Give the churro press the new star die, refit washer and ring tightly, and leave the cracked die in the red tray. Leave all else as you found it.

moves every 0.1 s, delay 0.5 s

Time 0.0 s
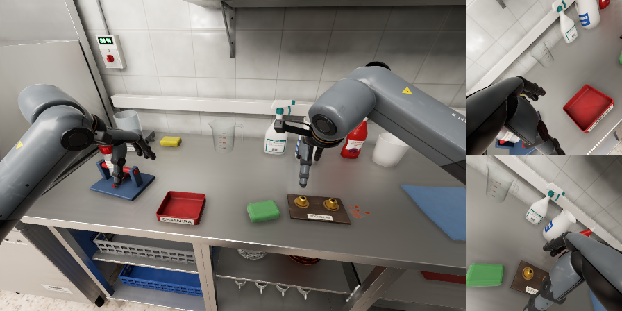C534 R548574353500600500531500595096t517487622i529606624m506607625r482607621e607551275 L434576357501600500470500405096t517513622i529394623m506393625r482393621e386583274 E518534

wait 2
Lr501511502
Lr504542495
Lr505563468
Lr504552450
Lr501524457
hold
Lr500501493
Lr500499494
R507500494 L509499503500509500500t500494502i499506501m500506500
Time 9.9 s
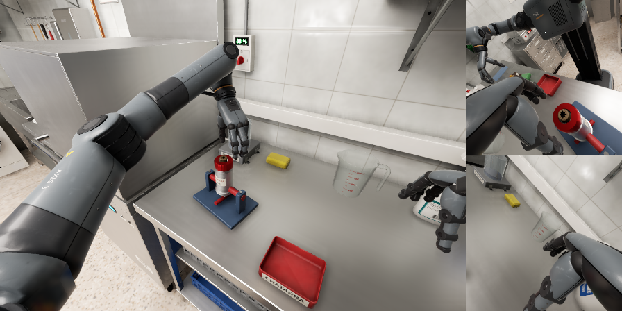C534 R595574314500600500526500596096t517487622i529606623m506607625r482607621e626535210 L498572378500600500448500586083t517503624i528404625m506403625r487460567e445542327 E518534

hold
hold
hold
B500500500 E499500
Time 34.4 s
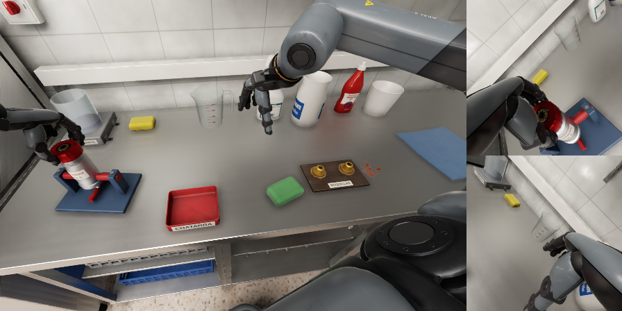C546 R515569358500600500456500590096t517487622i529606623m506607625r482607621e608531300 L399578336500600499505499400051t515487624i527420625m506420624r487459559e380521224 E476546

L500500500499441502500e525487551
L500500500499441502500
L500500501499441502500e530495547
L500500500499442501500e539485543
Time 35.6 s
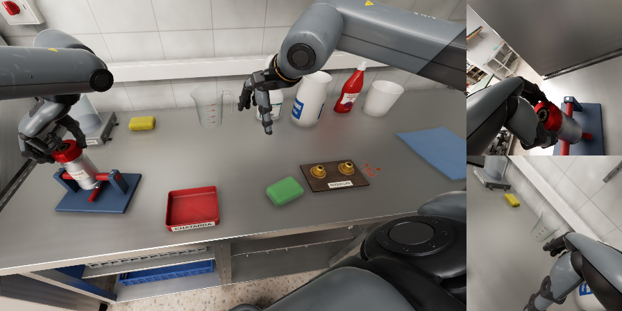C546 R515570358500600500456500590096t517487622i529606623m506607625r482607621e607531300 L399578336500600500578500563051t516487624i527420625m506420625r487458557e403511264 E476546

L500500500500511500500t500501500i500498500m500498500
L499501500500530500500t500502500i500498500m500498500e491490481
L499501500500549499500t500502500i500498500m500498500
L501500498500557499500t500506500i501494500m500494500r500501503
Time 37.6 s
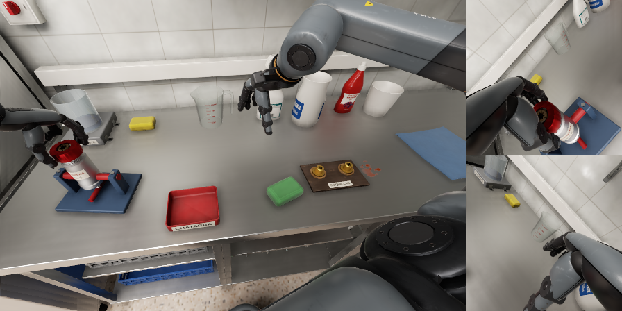C546 R515570358500600500456500590096t517487622i529606623m506607625r482607621e607531300 L399579336499600500455499411065t517494624i527413625m506413625r487460567e380521227 E476546

L500499501499558499500e527510557
L500500500499539499500
L501499499499515500500
L500499498499503501500
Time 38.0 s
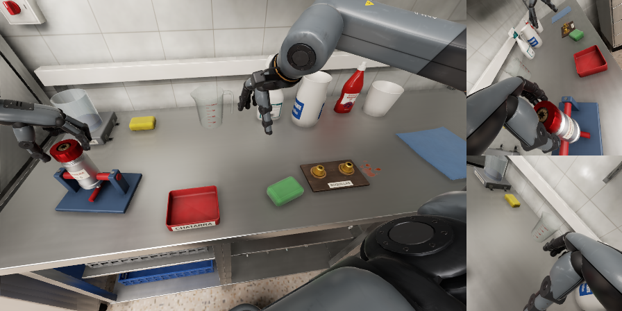C546 R515570358500600500456500590096t517487622i529606623m506607625r482607621e608531300 L398578336499600501405499469065t517494624i527413625m506412625r487460567e382530244 E476546

hold
Lt500499500i500501500m500502500
L500500501499498500500t500493500i499507500m500507500
L500500501500497500500t500489500i499511500m500512500
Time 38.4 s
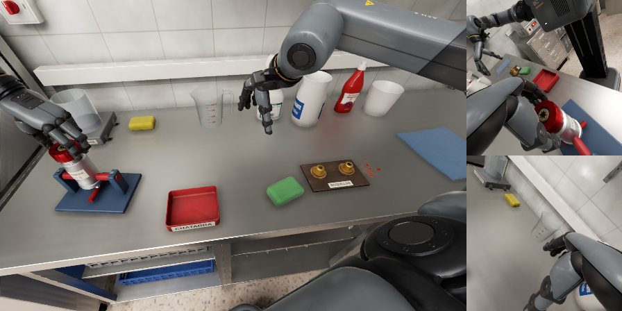C546 R515570358500600500456500590096t517487622i529606623m506607625r482607621e607531300 L399578336501600501403501526065t517494624i527413625m506412625r487460567e388533259 E476546

L500500500500493500500t500489500i499511500m500512500
L500500499500487500500t500501500i500501500m500506500
L500500499500471501500t501492499i500503499m500503498r500500499
L500500499500453501500t502481498i500507499m500507497r500500497e479488455
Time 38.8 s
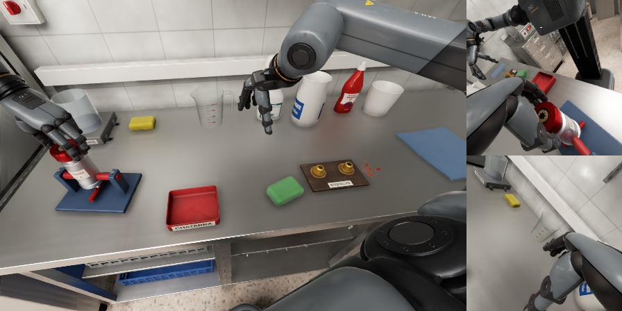C546 R515569358500600500456500590096t517487622i529606623m506607625r482607621e608531300 L399578336500600500403500525061t517492624i527415625m506415625r487460567e389533260 E476546

L500500499500444501500t503471495i499512498m500511496
L501499498501441500500r500500497
L501499498501445500500t503472495i499514498m500514497r500500497
L502499499501451500500r500500497e498482463
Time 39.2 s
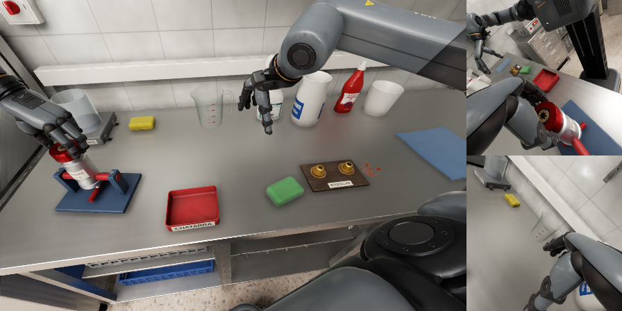C546 R515570358500600500456500590096t517487622i529606623m506607625r482607621e607531300 L399578336499600500400499502053t516490624i527420625m506421625r487460566e385533253 E476546

L502499499501455500500r500500497
L502499499501457501500
L502499499500457501500t505472495r500499497
L501498499501457500500e502494496
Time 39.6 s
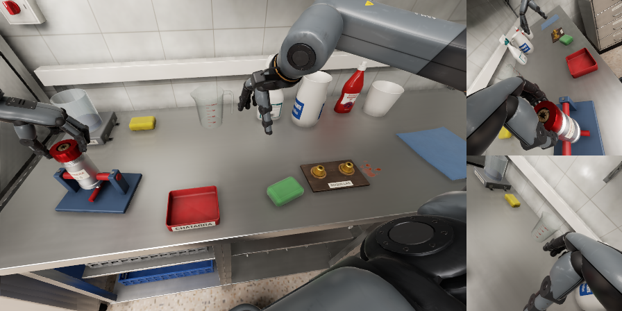C546 R515570358500600500456500590096t517487622i529606623m506607625r482607621e608531300 L398578336499600499432499427051t515487623i527420624m506420624r487460562e379527232 E476546

L502498499501455501500
L502498500500453501500r500499499
L502498500500449501500e507492527
L501498500500445502500
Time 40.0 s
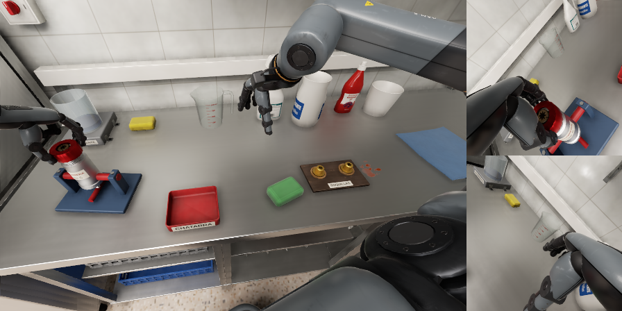C546 R515570358500600500456500590096t517487622i529606623m506607625r482607621e608531300 L399578336500600499490499400050t515487624i527420624m506420625r487459559e380522223 E476546

L501498500500442502500
L501497501500442502500e522488550
L500498501500441502500e527487550
L500498500500441502500
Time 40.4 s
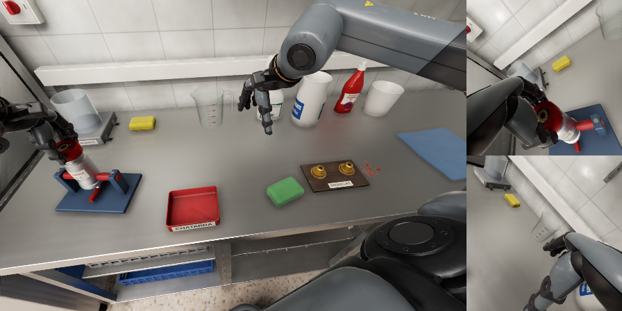C546 R515570358500600500456500590096t517487622i529606623m506607625r482607621e608531300 L399578336501600499549499413050t516487624i527420624m506420625r487458557e382519229 E476546

L500499500499442502500e535491544
L500500500498445501500e544480539
L500497500499464501500e534483525
L500497500500486501500
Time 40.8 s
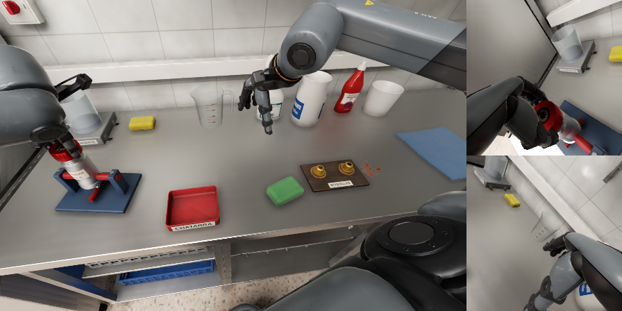C546 R515570358500600500456500590096t517487622i529606623m506607625r482607621e608531300 L399577336501600500598499480050t517487624i527420624m506420625r487458557e389515249 E476546

L499498500500497501500
hold
L500498500
L501489500e506490499
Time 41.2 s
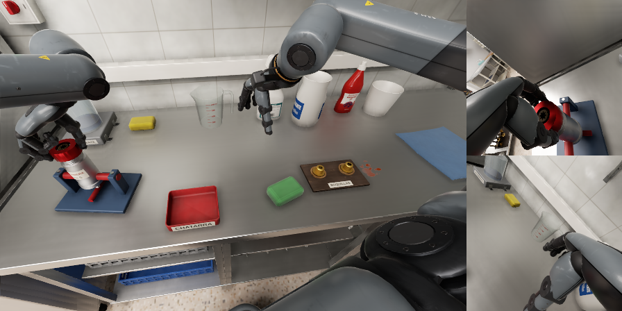C546 R515570358500600500456500590096t517487622i529606623m506607625r482607621e607531300 L399577336501600500580500561050t517487624i527420624m506421625r487458557e403510264 E476546

L502478501500502500500e514480497
L509474505500514500500e516476494
L520477511500527500500e511481492
L535486520500531500500e512490500
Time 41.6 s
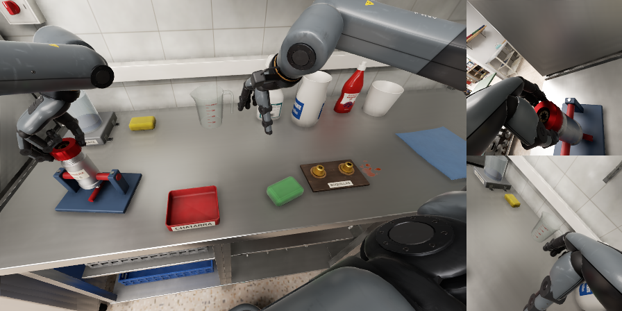C546 R515569358500600500456500590096t517487622i529606623m506607625r482607621e608531300 L399577336500600500578500563050t517487624i527420624m506421625r487458557e405509265 E476546

L547495529500530499500e517498511
L551505532499532499500e517502514
L549512531500535500500e509506513
L540524524501539499500e497510507
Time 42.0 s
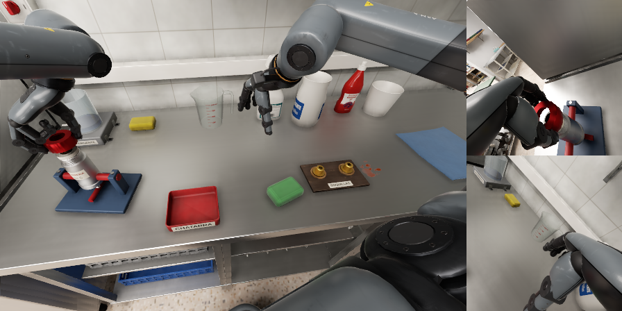C546 R515570358500600500456500590096t517487622i529606623m506607625r482607621e608531300 L402568338500600500586500551050t517487624i527420624m506421625r487458557e410501262 E476546

L529535517501540498500
L522548512500537499500
L519555511501534499500
L518560510501534498500e487523507
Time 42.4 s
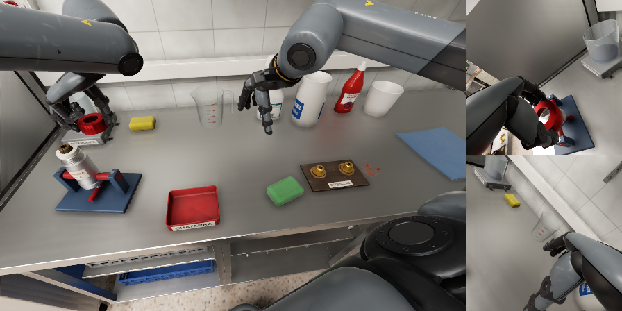C546 R515570358500600500456500590096t517487622i529606623m506607625r482607621e607531300 L421567350500600499600500504050t517487624i527420624m506421625r487458557e416501268 E476546

L517560510501535498500t501473494r500499499e488525507
L516558508500535498500e488529508
L514553506500531498500e489531508
L508542504501520498500e493526507
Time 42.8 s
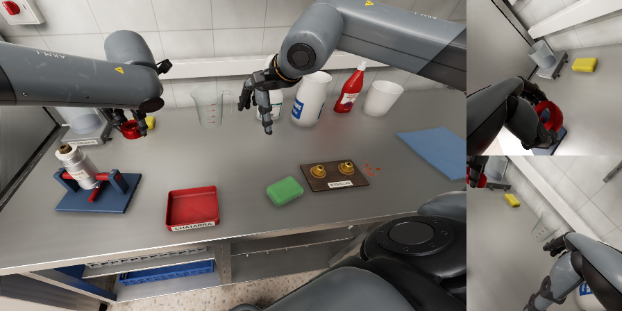C546 R515569358500600500456500590096t517487622i529606623m506607625r482607621e608531300 L435587359499600499583501444050t517487624i527420624m506421625r487458557e412509271 E476546

L502531501501508499500e497518505
L500516500
hold
hold
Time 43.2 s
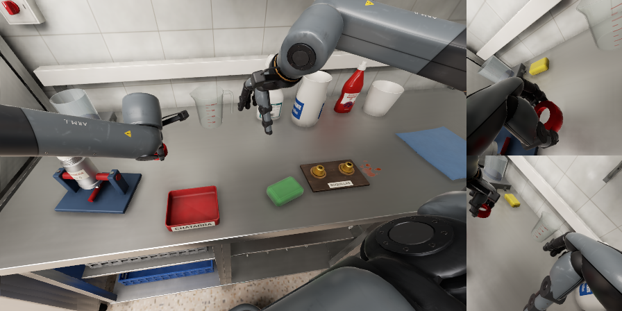C546 R515570358500600500456500590096t517487622i529606623m506607625r482607621e607531300 L441609363499600499550499413050t516487623i527420624m506421625r486457556e408520274 E476546

hold
hold
L499502500
L500504500t503473495
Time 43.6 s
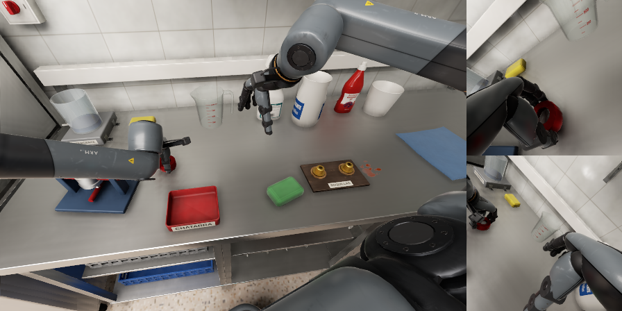C546 R515570358500600500456500590096t517487622i529606623m506607625r482607621e608531300 L443620363499600499538500408050t516487623i527420624m506421625r486457556e407525276 E476546

L500505499
L500506499
L500500500
hold
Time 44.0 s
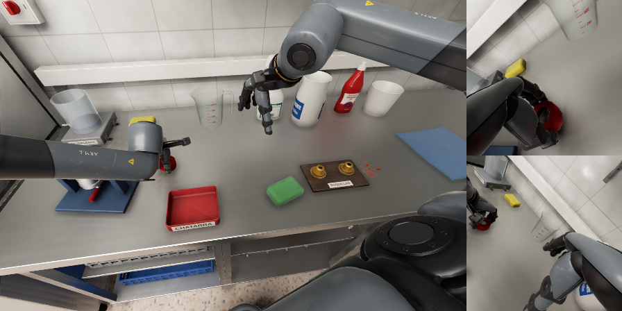C546 R515570358500600500456500590096t517487622i529606623m506607625r482607621e608531300 L443620363500600500539500408050t516487623i527420624m506421625r486457556e407526276 E476546

hold
hold
hold
hold
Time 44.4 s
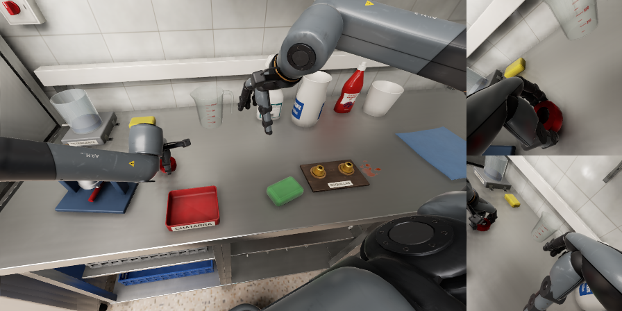C546 R515569358500600500456500590096t517487622i529606623m506607625r482607621e607531300 L443621364500600500539500408050t516487623i527420624m506421625r486457556e407526276 E476546

L500500499500501500500t503479497i499511499m500511498
Lt501493500i500504500m500504500
Lt500501500i500499500m500499500
L500499500500499500500t499501500i500499500m500499500
Lt500501500i500498500m500498500
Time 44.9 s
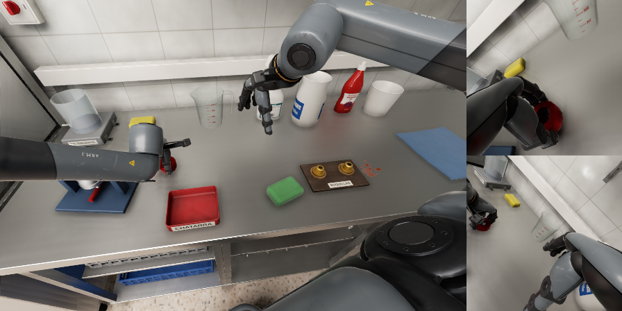C546 R515570358500600500456500590096t517487622i529606623m506607625r482607621e607531300 L443621364500600500539500408050t516487623i527420624m506421625r486457556e407526276 E476546

L500496500t500502500i500498500m500498500
L499484500t500505500i501494500m500494500r500501502
L499470500t500505500r500501505
L500455500t500503500i500497500r500501505e500473488
